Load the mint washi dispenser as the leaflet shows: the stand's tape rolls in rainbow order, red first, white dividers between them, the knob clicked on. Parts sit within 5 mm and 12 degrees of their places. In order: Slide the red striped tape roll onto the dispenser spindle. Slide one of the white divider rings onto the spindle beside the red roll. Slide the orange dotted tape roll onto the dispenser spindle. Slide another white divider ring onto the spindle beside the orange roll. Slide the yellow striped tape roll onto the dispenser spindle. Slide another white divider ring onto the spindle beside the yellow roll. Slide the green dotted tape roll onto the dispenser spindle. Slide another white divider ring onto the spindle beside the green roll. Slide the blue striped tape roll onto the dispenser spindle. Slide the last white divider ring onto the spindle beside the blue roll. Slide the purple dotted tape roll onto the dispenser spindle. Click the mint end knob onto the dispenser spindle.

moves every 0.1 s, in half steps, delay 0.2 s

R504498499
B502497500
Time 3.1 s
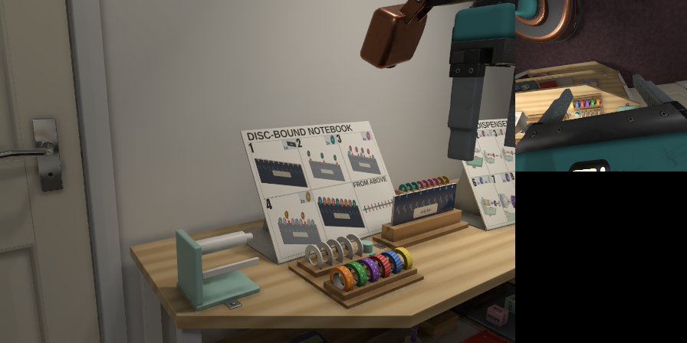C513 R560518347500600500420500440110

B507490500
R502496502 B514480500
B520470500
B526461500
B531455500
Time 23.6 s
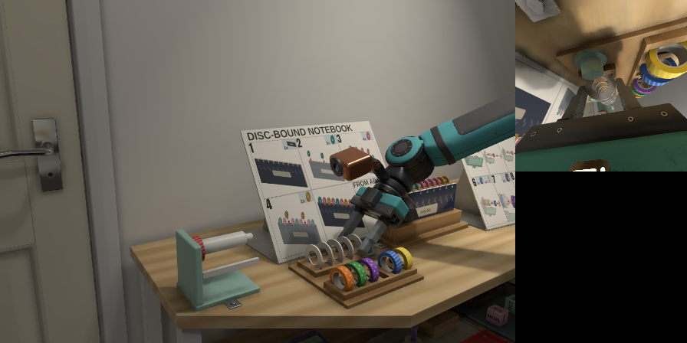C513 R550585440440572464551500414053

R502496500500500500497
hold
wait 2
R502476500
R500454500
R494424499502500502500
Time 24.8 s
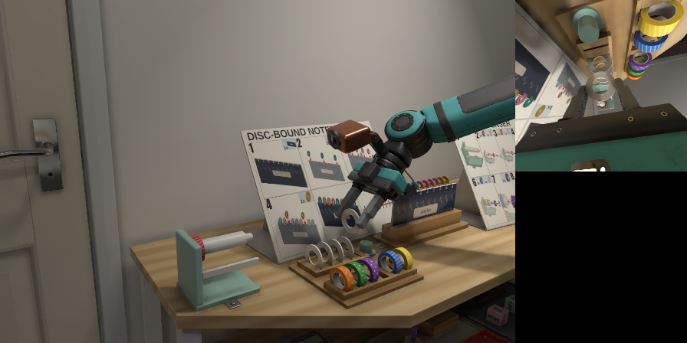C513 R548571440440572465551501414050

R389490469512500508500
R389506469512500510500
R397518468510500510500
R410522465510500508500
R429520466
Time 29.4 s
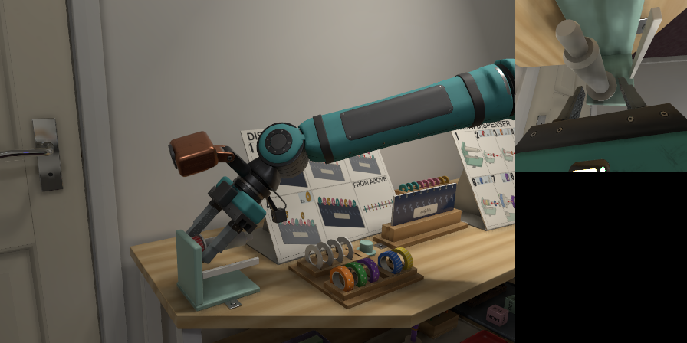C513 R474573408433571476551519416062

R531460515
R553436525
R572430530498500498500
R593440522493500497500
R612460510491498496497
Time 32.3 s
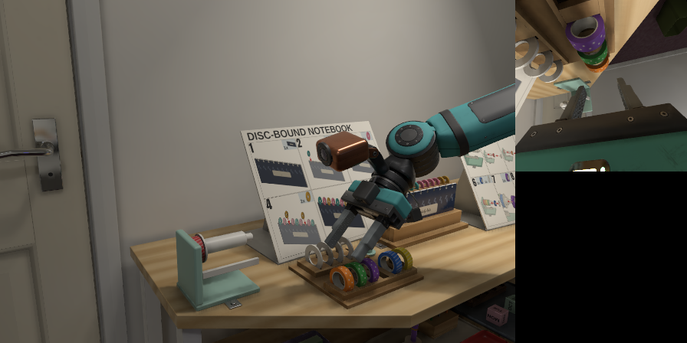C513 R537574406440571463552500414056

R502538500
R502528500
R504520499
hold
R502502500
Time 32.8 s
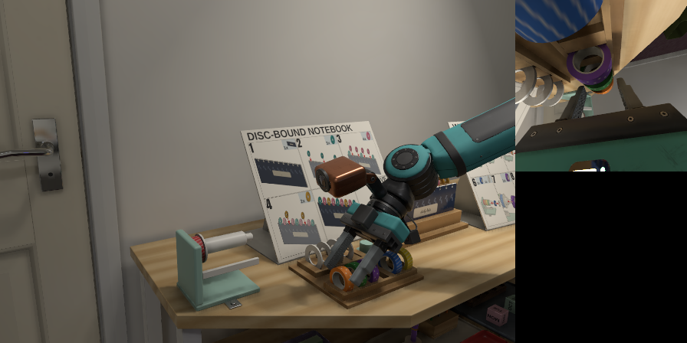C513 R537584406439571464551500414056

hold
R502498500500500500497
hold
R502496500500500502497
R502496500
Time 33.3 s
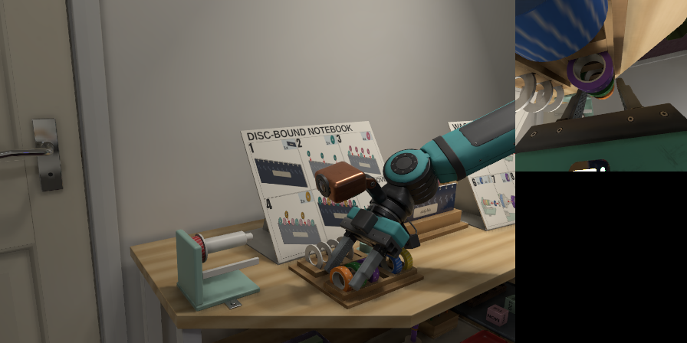C513 R537586406439571464551500414053

R502496500500500500497
hold
R502498500500500500497
hold
R504498499500500500497
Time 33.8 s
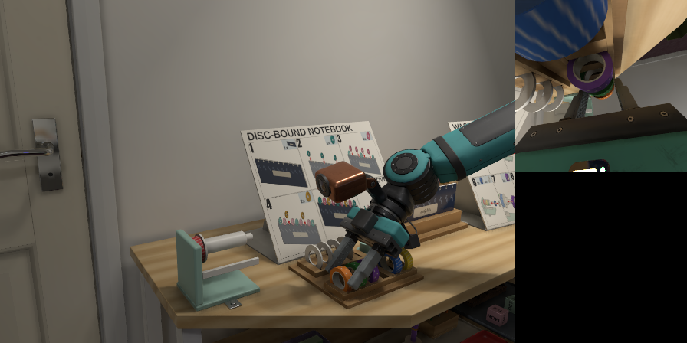C513 R537586406439571464551500414047

hold
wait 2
R502476500
R500452502
R495418507502500502500
R487402517505500503500
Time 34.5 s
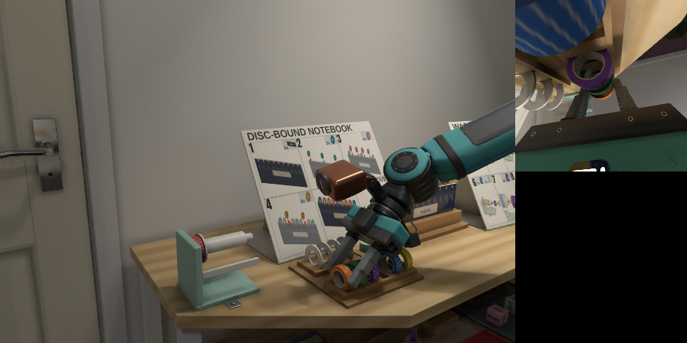C513 R537584406439571464551500414045

R466404539507500505500
R446420561511500506500
R427448578514500510500
R420472584514500510500
R414498574514500510500
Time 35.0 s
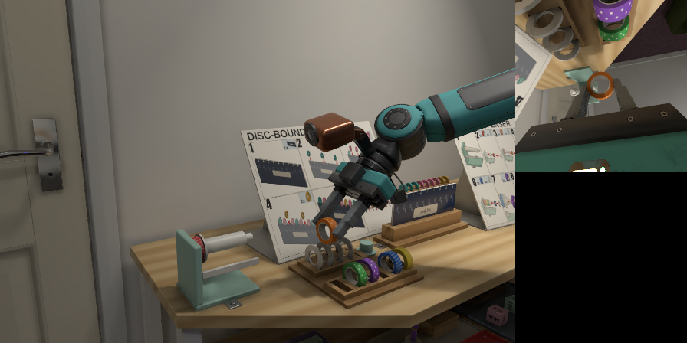C513 R532565413438571467551505414045

R415516558512500510500
R423524526510500508500
R440520503507500505500
R459512489
R475506486
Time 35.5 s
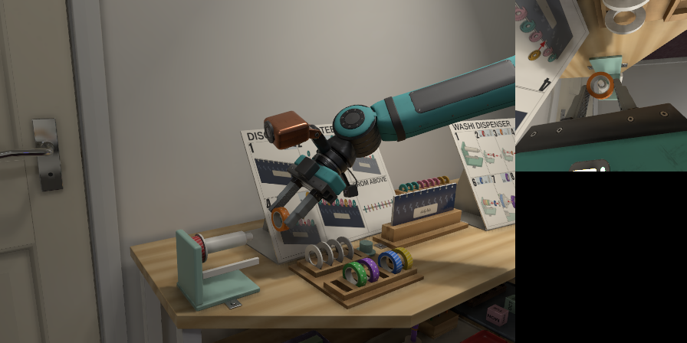C513 R510566428433570474551518416045

R486502490
R493500493
R497498496
hold
hold
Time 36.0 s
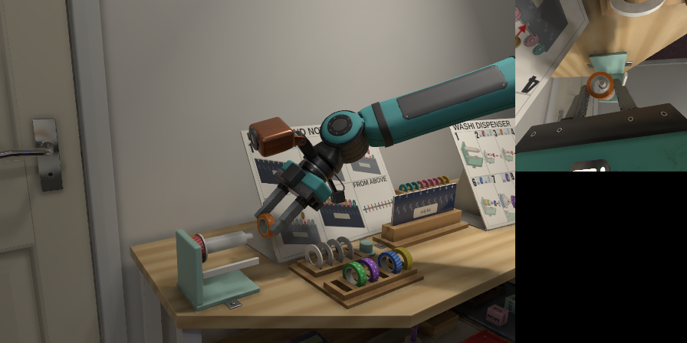C513 R504568426433570475551519416045

R502496500
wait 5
R489510494
R476520488
R467522484
R468514481
R470502481
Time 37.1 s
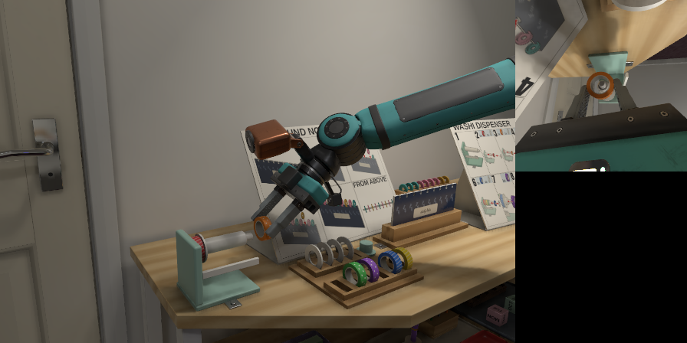C513 R502570425433569475551519416045

R470498481
R466496478
R461496475
R454496468
R447496465
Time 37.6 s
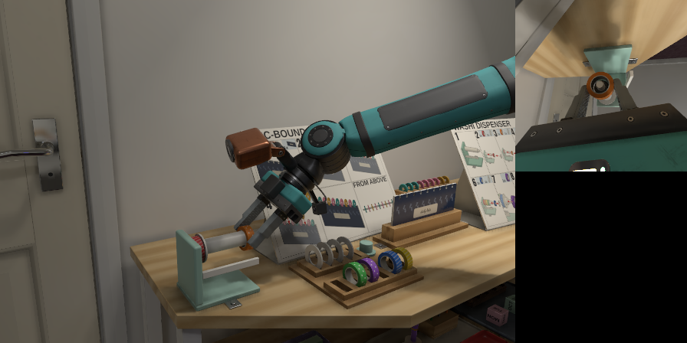C513 R494572420433570475551519416045

R445496463
R450496468
R461496475
R474496482
hold
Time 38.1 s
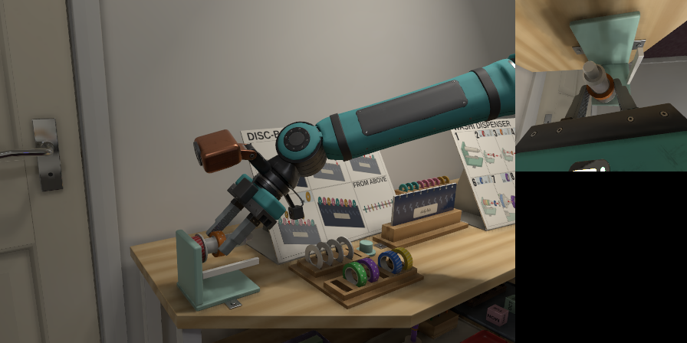C513 R481573413433570475551519416045

R497494496
hold
hold
hold
R502496500500500500511
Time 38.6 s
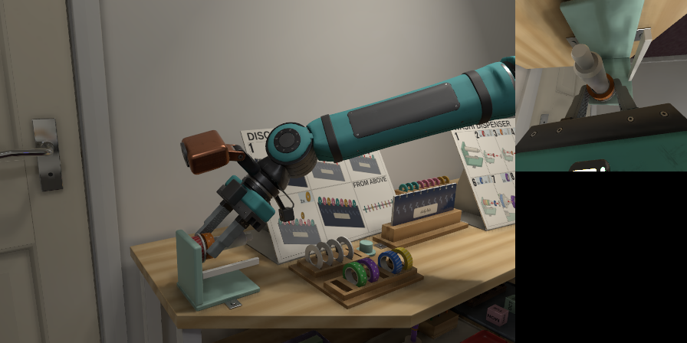C513 R477572410433569475551519416045

hold
hold
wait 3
R516482507
R529464515
R550442528
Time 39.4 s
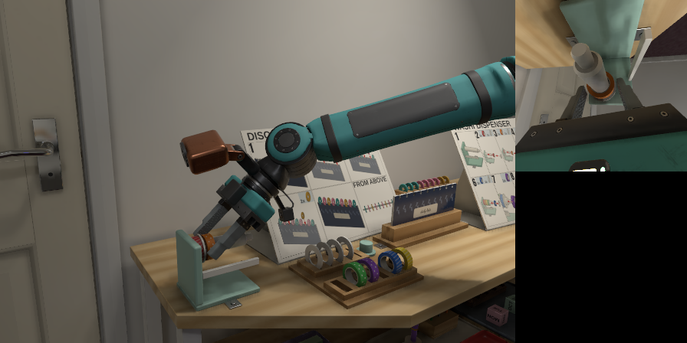C513 R477572410433570475551519416056

R565432535498500500506
R583440542495500497500
R597456541493500495500
R607480542493500493500
R613498539491500494500
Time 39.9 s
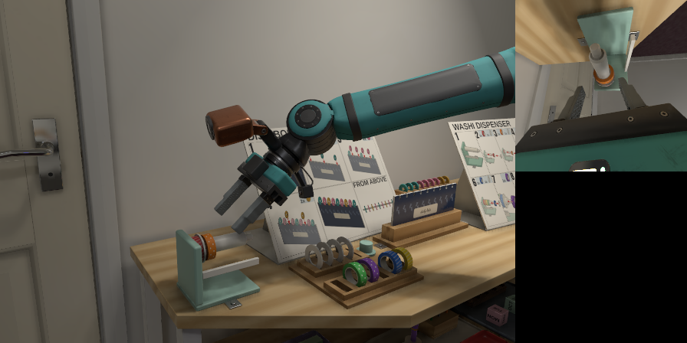C513 R489561417433569474551518416062

R613512539491500494500
R613520539490500492500
R613526539490500492500
R610528537490500492500
R604530534493500493500
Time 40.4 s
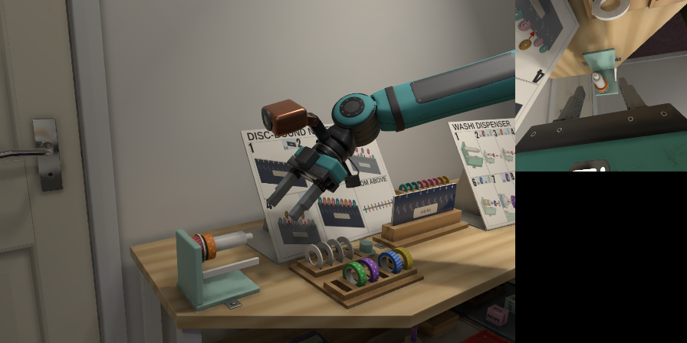C513 R512561425436570469551510415062

R593528532495500493500
R576524525495500495500
R558518520
R541514513
R528508507
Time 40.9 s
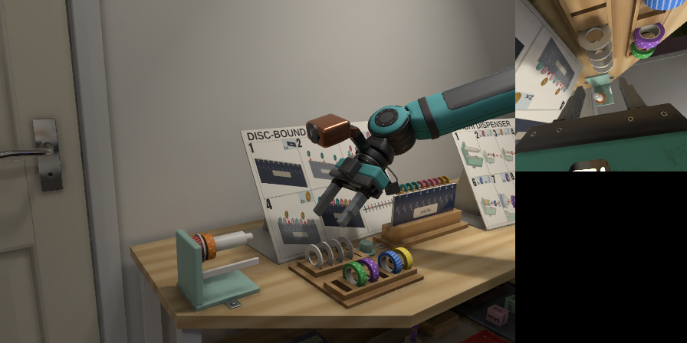C513 R536568434439571465551501414062

R517502505
R511500504
R509500503
hold
hold
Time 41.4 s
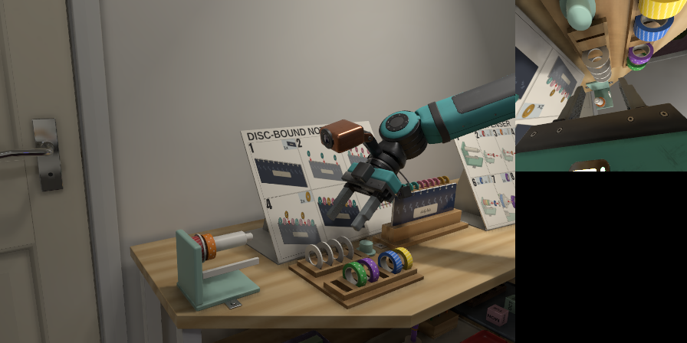C513 R544571436440571464552500414062

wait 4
R504518501
R504542501
R502558502
R502556500
R504544499
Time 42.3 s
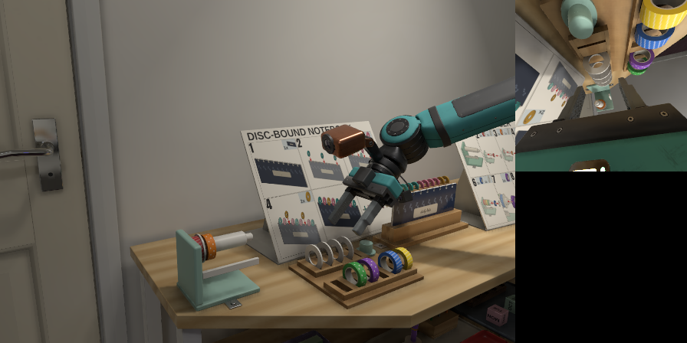C513 R545575437440572464552500414062

R504530499
R502516500
hold
R502498500
R502496500500502498497
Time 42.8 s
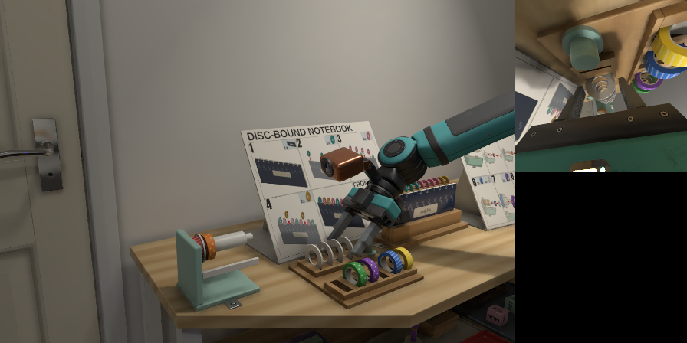C513 R545585437440572464552500414062

hold
R502496500500500500497
hold
R504496499500500500497
hold
